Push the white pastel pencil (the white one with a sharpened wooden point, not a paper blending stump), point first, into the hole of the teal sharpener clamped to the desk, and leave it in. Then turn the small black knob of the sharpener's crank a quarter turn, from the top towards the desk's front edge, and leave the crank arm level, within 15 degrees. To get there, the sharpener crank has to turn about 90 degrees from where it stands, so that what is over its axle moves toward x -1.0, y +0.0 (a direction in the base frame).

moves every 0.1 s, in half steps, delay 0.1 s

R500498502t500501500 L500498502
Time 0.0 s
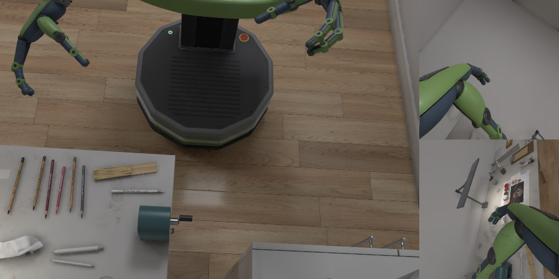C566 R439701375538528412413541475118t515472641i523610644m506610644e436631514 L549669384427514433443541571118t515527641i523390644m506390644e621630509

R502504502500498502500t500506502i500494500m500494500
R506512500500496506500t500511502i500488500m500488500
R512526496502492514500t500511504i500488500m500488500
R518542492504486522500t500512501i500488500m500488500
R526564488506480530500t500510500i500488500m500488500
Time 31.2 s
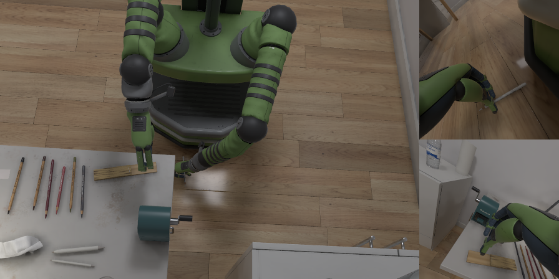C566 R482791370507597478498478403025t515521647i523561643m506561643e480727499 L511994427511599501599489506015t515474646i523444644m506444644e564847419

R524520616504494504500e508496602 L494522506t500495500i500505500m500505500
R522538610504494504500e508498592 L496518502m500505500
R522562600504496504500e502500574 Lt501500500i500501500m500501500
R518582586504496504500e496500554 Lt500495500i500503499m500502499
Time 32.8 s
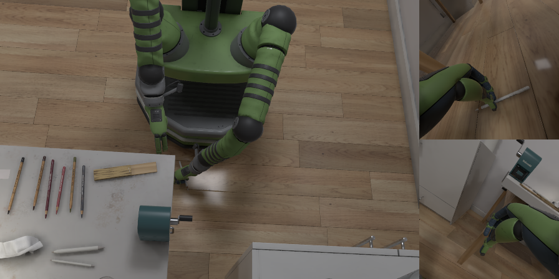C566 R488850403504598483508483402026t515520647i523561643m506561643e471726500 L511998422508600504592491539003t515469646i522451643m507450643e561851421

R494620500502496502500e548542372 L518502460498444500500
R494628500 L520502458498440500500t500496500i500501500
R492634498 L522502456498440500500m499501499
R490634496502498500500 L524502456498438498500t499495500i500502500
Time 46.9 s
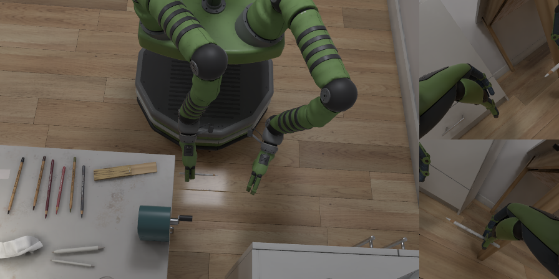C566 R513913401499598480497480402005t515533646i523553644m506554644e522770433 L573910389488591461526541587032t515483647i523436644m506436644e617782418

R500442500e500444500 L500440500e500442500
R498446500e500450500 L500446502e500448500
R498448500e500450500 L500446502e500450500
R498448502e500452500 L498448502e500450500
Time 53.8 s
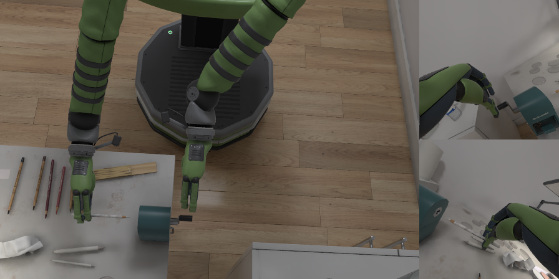C566 R445793327499582443497443418005t515533646i523553644m506554644e465682427 L509766332499589455504545589032t515483647i523436644m506436644e567670433

hold
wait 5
R502496504 L504498502
hold
hold
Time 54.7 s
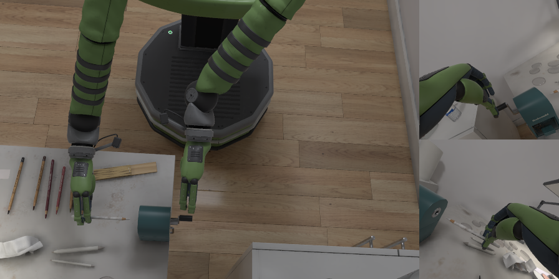C566 R444793327499582442497442419005t515533646i523553644m506554644e465683427 L509767332499589455504545589032t515483647i523436644m506436644e567670432

hold
hold
R506498502
R510498500
R518498500502500498500e514504498
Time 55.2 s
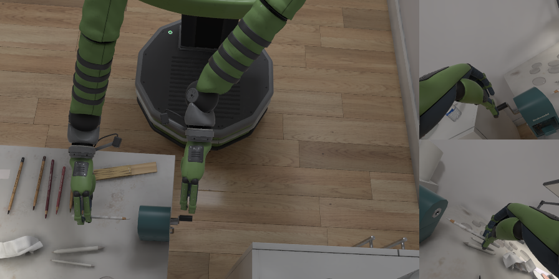C566 R445793327499582442497442419005t515533646i523553644m506554644e465683427 L509767332499589455503545589032t515483647i523436644m506436644e567670432

R522498500
R526498500
R528498502 Lt500499500i500501500m500501500
R530498502 L502504500
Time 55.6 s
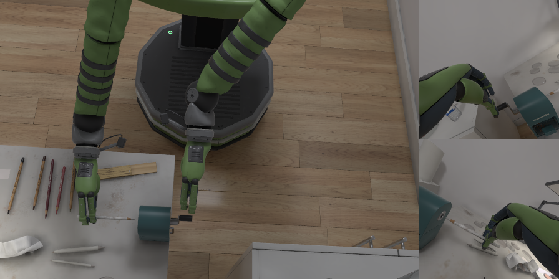C566 R449793327499582443496443418005t515533646i523553644m506554644e468682427 L509767332499589455503545589032t515483647i523436644m506436644e567670432

R530498502 L502514494t500498500i500502500m500502500
R532498500 L502532486t500496500i500502499m500502499
R534498500 L502544478t500498500i500502500m500501500
R538498500 L502552474i500501500
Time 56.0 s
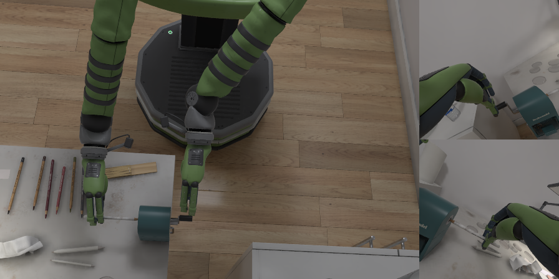C566 R454793327499582443496443418005t515533646i523553644m506554644e471682427 L509771330499589455503545589026t515480647i523438643m506438644e566673430

R542498500 L500552474498500500500i500499500
R544498500 L500546478i500501500m500501500
R544498500 L500536482i500501500
R536498502 L502526486i500501500
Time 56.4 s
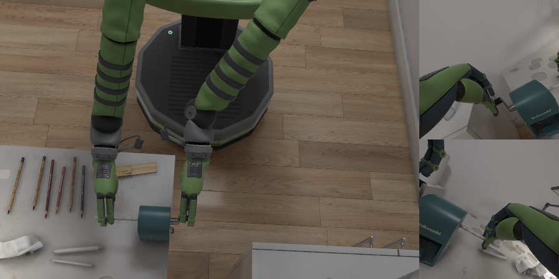C566 R461793326499582443496443418005t515533646i523553644m506554644e475682427 L509779325499589455503545589026t515480647i523439644m506439644e564680427

R528496502 L502518492
hold
hold
hold
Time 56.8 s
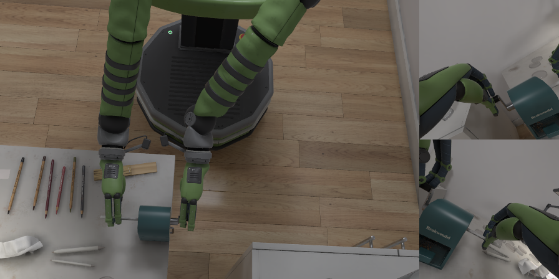C566 R464793327499582443496443418005t515533646i523553644m506554644e477682427 L509781324499589454503546589025t515480647i523439644m506439644e564683426

hold
Rt501504500i500497498m499497498 Lt500497500i500502500m500503500
Rt500501500i500499499m500499499 Lt500495500i500504500m500505500
Rt500499500i500501500m500501500 Lt500495500i500504500m500505500
Rt500499500i500501500m501502500 Lt500495500i500504500m500505500
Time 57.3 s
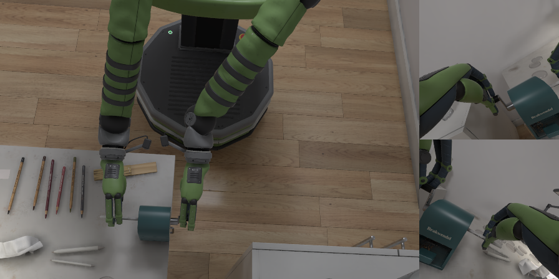C566 R464793326499582443496443418006t515533646i523554643m506554643e477682427 L509781324499589454503546589021t515477647i523441644m506441644e564683426

Rt500498500i500502500m500502500 Lt500495499i500504500m500501499
R502498502t500497500i500502500m500502500 Lt500501500i500505500m500500499
Rt500492500i500506500m500505500 Lt500497500i500502499m500502499
Rt500491500 Lt500493500i499504497m500505498
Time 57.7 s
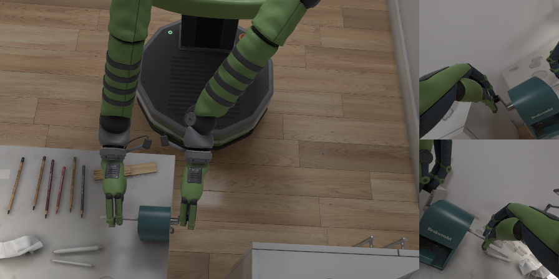C566 R464793326499582443496443418011t515531646i523556644m506557644e478682427 L509781324499589454503546589015t515474646i523445644m506443644e564683426

Ri500502500m500502500 Lt501487500i498506497
Rt500496500
Rt500496500i500501500m500501500 Lt501488500i499507498m500505499
R500492504t500491500i500507500m500507500
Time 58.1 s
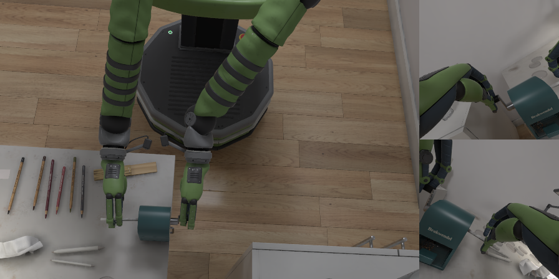C566 R464793326499582443496443418022t515523647i523560644m506560644e478682427 L509781324499589454503546589012t515472647i523445643m506444644e564683426

R500486510t500486500i500512500m500513500
R500474518t500483499i500516500m500516500 L502498506496498502500
R498462526t500487499 L502500512490498502500
R494448536e498452526 L502504524482500502500
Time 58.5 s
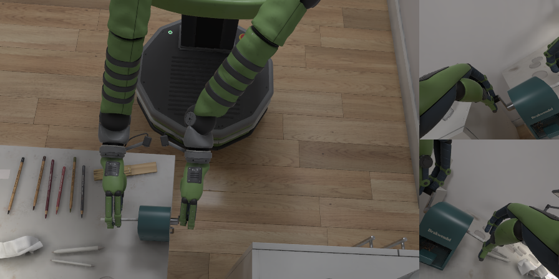C566 R464791328499582443496443418052t515508646i523575644m507575644e477680428 L509781324499589454503546589012t515472647i523445644m506445644e564683426

R488436546e492440534 L502508532474500500500
R482426554e486430542 L502512538468500500500
R476420560e476424550 L502518538466500500500
R472416562e470420558 L502524536464500502500
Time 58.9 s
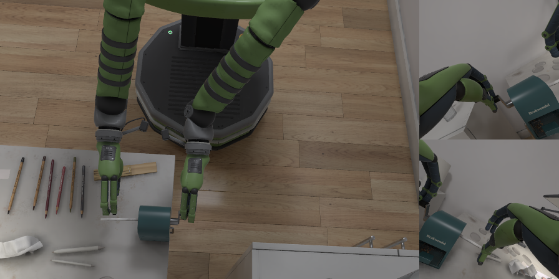C566 R461779336499582443496443418060t515503646i523578644m507578644e475667436 L509782329499579439503561579012t515472647i523445644m506445644e562684425

R472414562e466422562 L502528534464500502500
R470418558e466426564 L502532530464500502500
R474424554e468434562 L502536526466500502500
R480442544e474450550 L502540520466500500500
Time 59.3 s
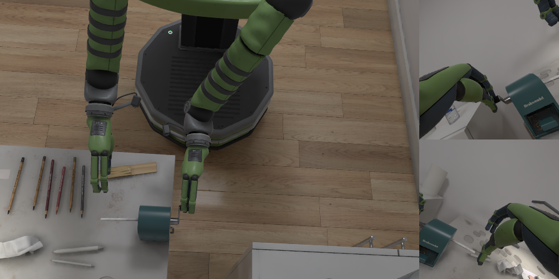C566 R457767345499582443496443418060t515503646i523578644m507578644e471657444 L509785333498567426502574567011t515472647i523446643m506445644e559690424

R486458532e480466538 L502540516468500500500
R494476518e490482520 L502534510472500500500
Re496494508 L502524506480500500500
L502512502488500500500
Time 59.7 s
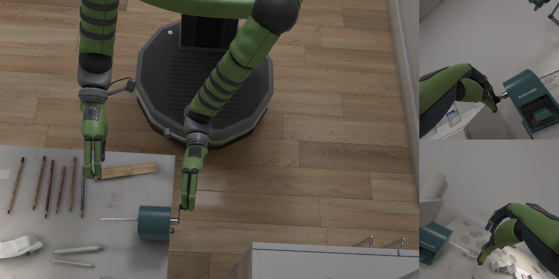C566 R454760350499582443496443418060t515503646i523578644m507578644e468650451 L509791335497553415502585553011t515472647i523446643m506446644e554701423

L500506500494500500500i499504499m499504498
hold
hold
hold
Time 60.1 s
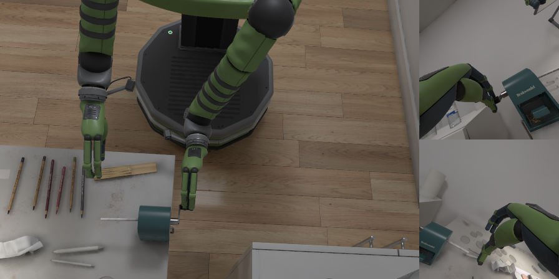C566 R454760350499582443496443418060t515503646i523578644m507578644e467649452 L509792335497550413502587550011t515472647i522446643m505446643e552704422

Lt501494500i500502499m500502499
Lt501500500i501500500m501500500
Lt500501500i500499500m500499500
Lt500501500i500498500m500498500
L502498500t500501500i499497500m500497500
Lt500502500i500497500m500497500
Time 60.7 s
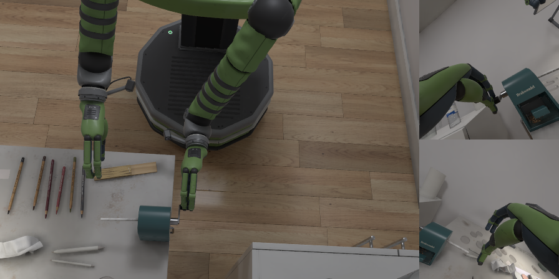C566 R454760350499582443496443418060t515503646i523578644m507578644e467649452 L509792335497550413502587550016t514475647i523444643m506444643e552705422

Lt500503500i500497500m500497500
Lt500503500
hold
Li500499500m500498500
L502496504t500505500i500494501m500494500
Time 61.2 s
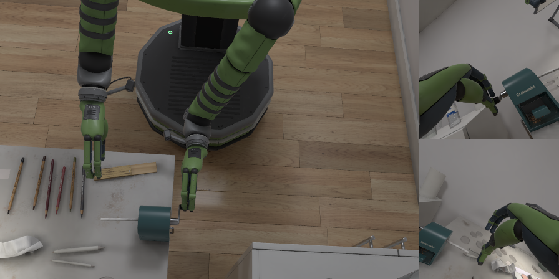C566 R454760350499582443496443418060t515503646i523578644m507578644e467649452 L509792335497550413502587550022t514478647i523441643m506441643e552704422

L502494508t501511500i500488501m500488501
L502488518t501515499i500485500m500485500
L502480530
L502468546m500495500
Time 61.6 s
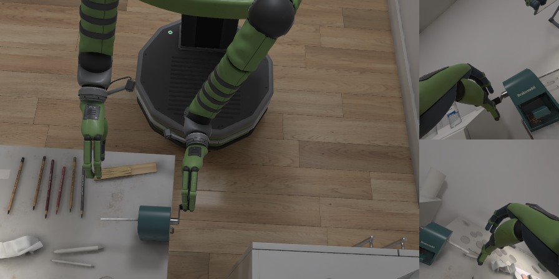C566 R454760350499582443496443418060t515503646i523578644m507578644e467649452 L509791337497550413502587550051t515492646i523426643m506425643e552703423

L502454558
L502442570
L504428578
L506424580e514424524
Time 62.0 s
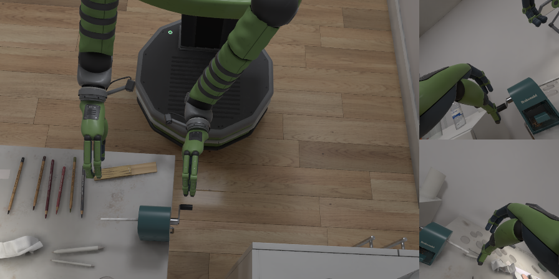C566 R454760350499582443496443418060t515503646i523578644m507578644e467649452 L510782347497550413502587550054t515494646i523425643m506424644e553693425

L504424580e516426526
L504434568
L504450552
L502468532
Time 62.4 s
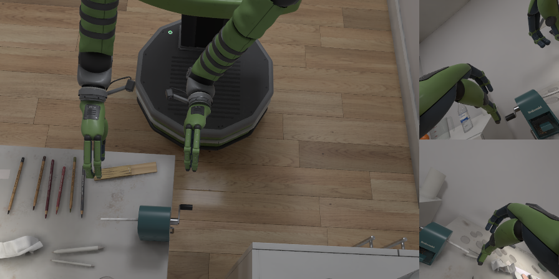C566 R454760350499582443496443418060t515503646i523578644m507578644e467650452 L510771359497550413502587550054t515494646i523425643m506424644e555682429

L502484516
hold
hold
L502498502
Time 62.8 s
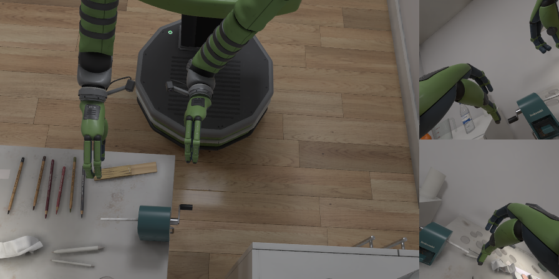C566 R454760350499582443496443418060t515503646i523578644m507578644e467650452 L510769361497550413502587550054t515494646i523425643m506424644e556680430

hold
hold
hold
hold
